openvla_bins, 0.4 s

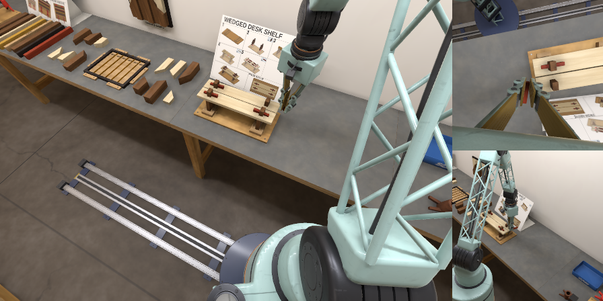R 239 -179 826, 1 50 87, -71 -61 36, 10. Base. Camera 780, 0 -51 -86

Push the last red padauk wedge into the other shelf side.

88 92 125 128 183 220 0 128 128 128
